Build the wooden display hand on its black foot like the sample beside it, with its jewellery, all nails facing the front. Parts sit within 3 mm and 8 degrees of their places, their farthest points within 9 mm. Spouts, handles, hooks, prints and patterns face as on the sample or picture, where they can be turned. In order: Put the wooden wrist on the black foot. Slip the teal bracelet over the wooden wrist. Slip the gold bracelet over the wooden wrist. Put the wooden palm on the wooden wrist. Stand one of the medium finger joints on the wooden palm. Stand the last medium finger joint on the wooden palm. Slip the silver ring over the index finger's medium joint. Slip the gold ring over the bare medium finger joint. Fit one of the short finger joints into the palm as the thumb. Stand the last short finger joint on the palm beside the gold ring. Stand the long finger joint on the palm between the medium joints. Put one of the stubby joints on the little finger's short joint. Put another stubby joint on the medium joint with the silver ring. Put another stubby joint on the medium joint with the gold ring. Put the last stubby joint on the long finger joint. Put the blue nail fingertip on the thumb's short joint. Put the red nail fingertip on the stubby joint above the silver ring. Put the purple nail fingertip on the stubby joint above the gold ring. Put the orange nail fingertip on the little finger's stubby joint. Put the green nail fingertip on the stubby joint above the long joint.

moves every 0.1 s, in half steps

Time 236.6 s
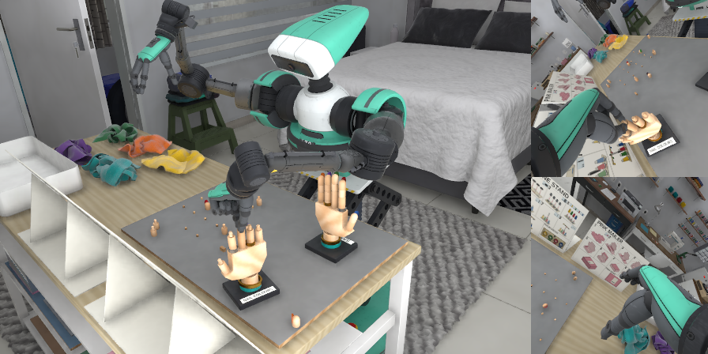C526 R417583576499600501429500430096t515488623i521606624m504606625r487607622l472604602e429600648 L479630457497600505550506414000t515464624i516447625m507455563r490458556l478458551e552606481

hold
Lt502487496i503514495
L500504500t501495499i501505499m500500501r500501500
L500502500t500501500i499500500m500500501
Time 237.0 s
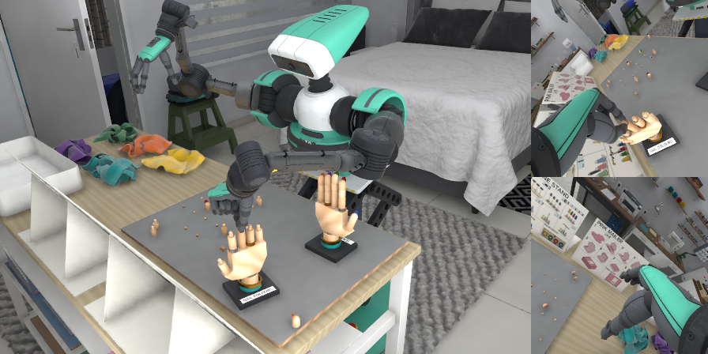C526 R417583576499600501429500430096t515488623i521606624m504606625r487607622l472604602e430600648 L479630457497600506550506414000t515465624i517447626m507455563r490458556l478458551e552606481

Lt500501500i499499499
L500498500t500502500i499498499
L500476500t500502500i500498500e490476507
L500446500t500506500i499493500m500501501r500500502l500501501e479460515
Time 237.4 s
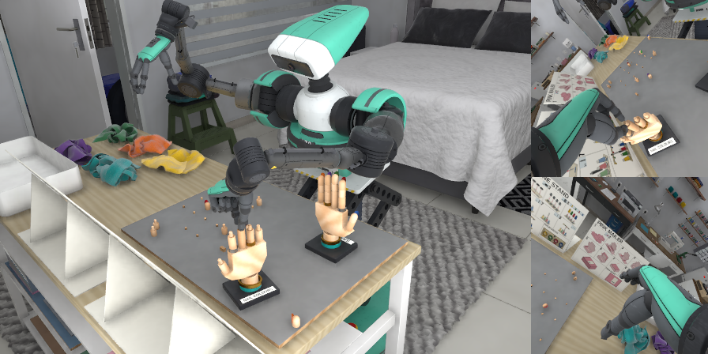C526 R417583575499600501429500430096t515488623i521606624m504606625r487607622l472604602e430600648 L479627457497600506550506414003t514467624i516444626m507455564r490458556l478458551e551604481

L500416506500502500500t501511500i499487500m500499503r500500504e462446527
L500404511t501508500i499488500m500500505r500503504l501502505e447438538
L500414517500502500500t500504500m500502507r500501506l500500504
L503434523500502500500r500500504l500501503
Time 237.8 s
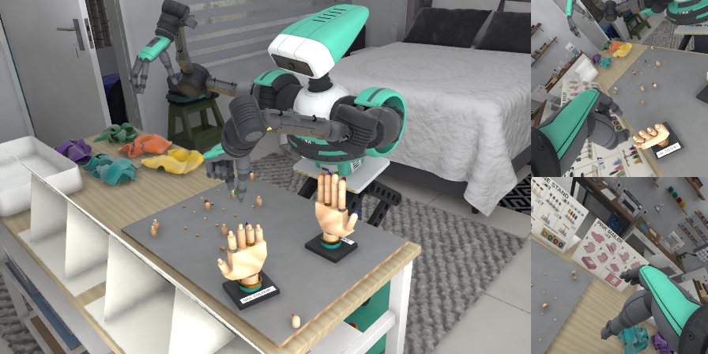C526 R416583576499600501429500430096t515488623i521606624m504606625r487607622l472604602e430599648 L479608459497600506549507413017t515476624i515432626m507456570r490460562l478460556e543593487

L504448524499504499500i500499500m499501504r500499503l500500502
L504446530r500500502
L502438554500502500500m500500502r500500502l501500502e537446506
L506438578500502500500
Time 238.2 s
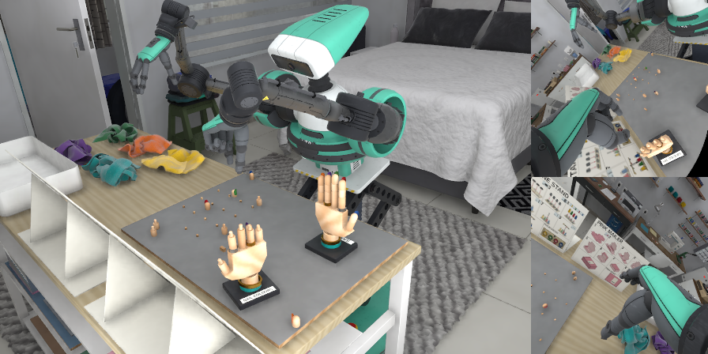C526 R416583575499600501429500430096t515488623i521606624m504606625r487607622l472604602e430599648 L479596467497600504547505412017t515476624i515431626m506457573r490459565l479460558e544586489

L512448601503502500500r500500501
L513464613503504500500l500500501
L509484615e561488488
L508496616501504501500e551490492
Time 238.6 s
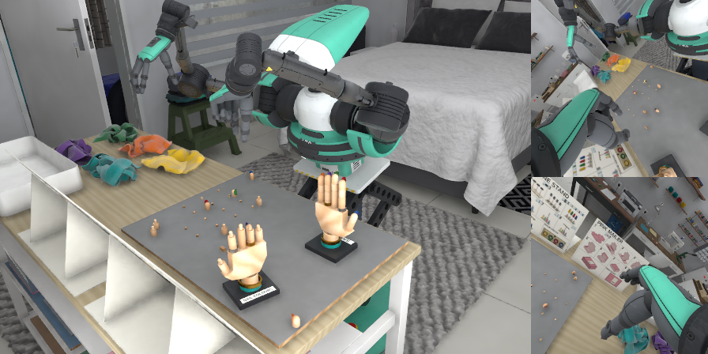C526 R417583575499600501429500430096t515488623i521606624m504606625r487607622l472604602e430600648 L481589487498600505545505411017t515476624i515431626m507457574r490459566l478460559e559581486

L508506616e541494493
L509514617503504500500e527502493
L508518616503504500500e518508493
L508528613e507518490
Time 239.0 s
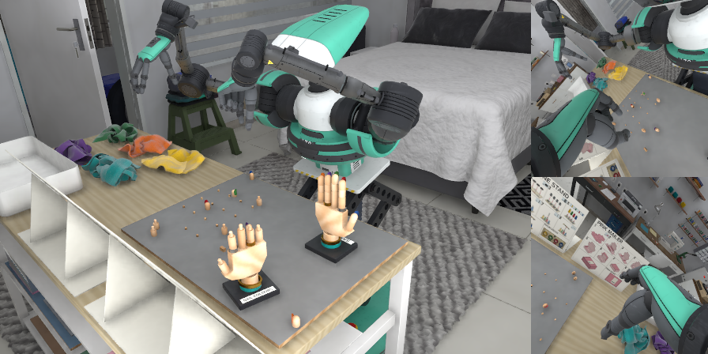C526 R417583576499600501429500430096t515488623i521606624m504606625r487607622l472604602e430600648 L483592514498600505543505410017t515476624i515431626m507457574r490459566l478460559e566581485

L508538610501504501500
L506548606501504501500
L506556603501504501500
L505566596e497506497
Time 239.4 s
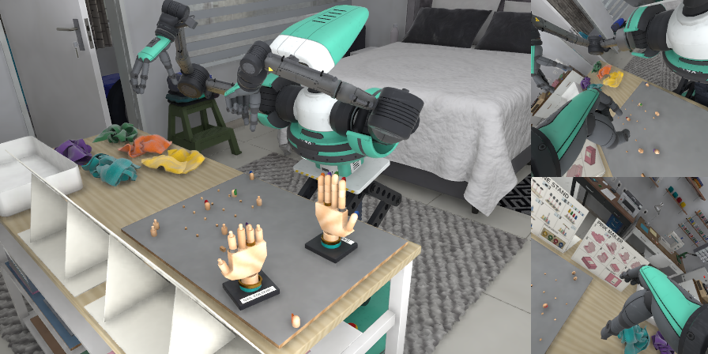C526 R417583575499600501429500430096t515488623i521606624m504606625r487607622l472604602e429600648 L484602535498600504540505409017t515476624i515431626m507457574r490459566l478460559e566584483

L505578588501504501500e494508497
L504588578e490512496
L504598566503504500500e484518496
L502602557501504501500e483522494
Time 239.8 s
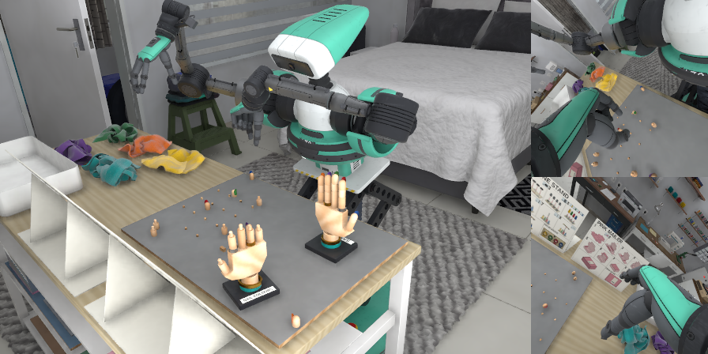C526 R417583576499600501429500430096t515488623i521606624m504606625r487607622l472604602e430599648 L485620550499600505538505408017t515476624i515431626m507457574r490459566l478460559e564586483

L502610548501504501500e479524496
L501610538501504501500e480526494
L501614530e477528494
L501612521500504500500e477536494
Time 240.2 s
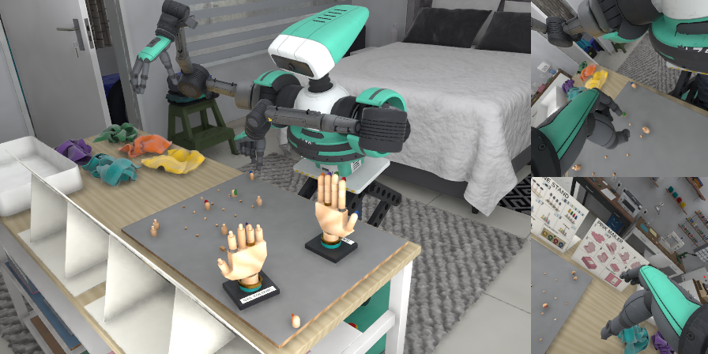C526 R417583576499600501429500430096t515488623i521606624m504606625r487607622l472604602e429600648 L485643558499600505536505407017t515476624i515431626m507457574r490459566l478460559e559592482

L501606516e479534496
L499594510e484528496
L500570506501502501500e486522500
L500548503
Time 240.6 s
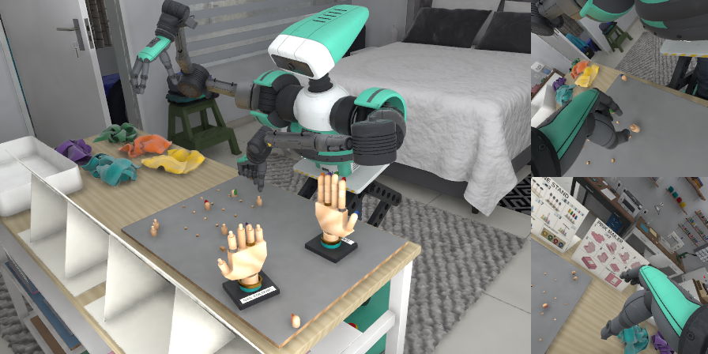C526 R417583576499600501429500430096t515488623i521606624m504606625r487607622l472604602e429600648 L485660560499600506534506406017t515476624i515431626m507457574r490459566l478460559e554599481

L501526501
L500512500499500501500
L500506500
hold
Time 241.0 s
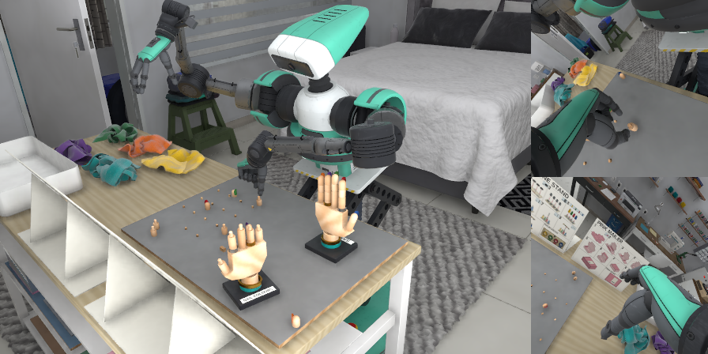C526 R417583576499600501429500430096t515488623i521606624m504606625r487607622l472604602e429600648 L484663560498600505534506406017t515476624i515431626m507457574r490459566l478460559e554600481

hold
L500512500t501499500i500502500
L500524500t501495500i500506500
L503530500t500495500
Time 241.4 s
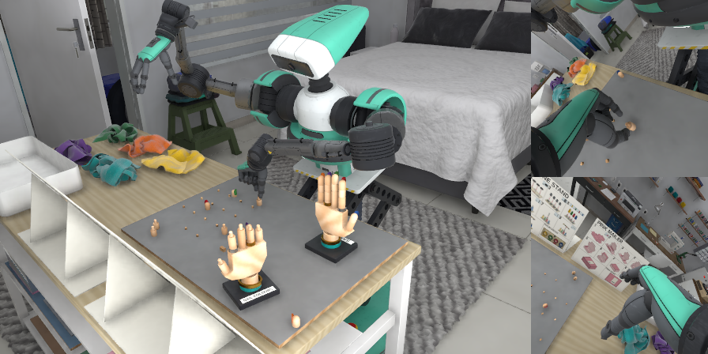C526 R417583575499600501429500430096t515488623i521606624m504606625r487607622l472604602e429600648 L484666560498600505534506406013t515473624i515434626m507457574r490459566l478460559e553601481

L503528500t500495500i500506500
L501522501t499496500i500506500
L500516500t500496500i501506500
Lt500496500i501506500
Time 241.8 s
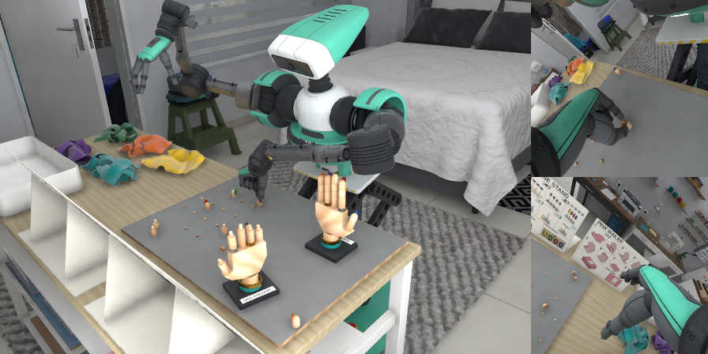C526 R417583575499600501429500430096t515488623i521606624m504606625r487607622l472604602e429600648 L485670560498600505534506406004t515468624i516441626m507457574r490459566l478460559e553604481

L500504500t500496500i501506500
Lt500496500i500506500
Lt500495500i500506499
Lt500499500i500504499
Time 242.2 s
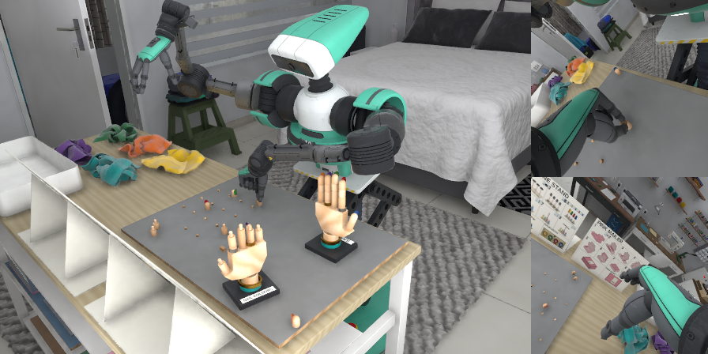C526 R417583576499600501429500430096t515488623i521606624m504606625r487607622l472604602e429600648 L485669560498600505534506406000t515465625i516446626m507457574r490459566l478460559e553604481

Lt500494498i501507497m500500499r500500499
Lt501490496i502511496m500500497r500500497l501500497
hold
L501498499t502489497m500500497r500500497
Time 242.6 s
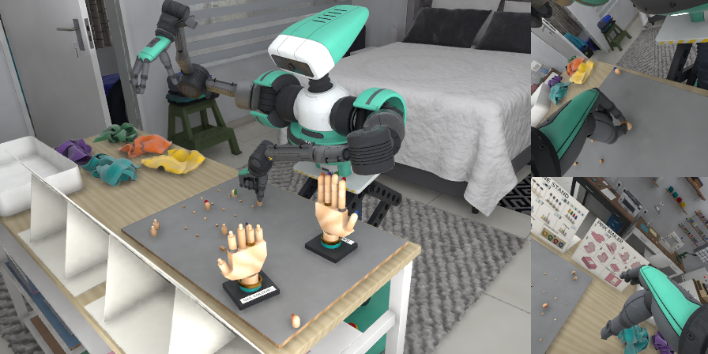C526 R417583575499600501429500430096t515488623i521606624m504606625r487607622l472604602e429600648 L485670560498600505534506406000t515465624i516447626m507457571r490460563l479460557e553604481

L501480490t501490497m500500497r500500497l500500498
L502460476500498500500m500500497l500500498e528480495
L502452445500496500500m500500497r500500497l500499498e547482490
L503456418500496500500e562492486
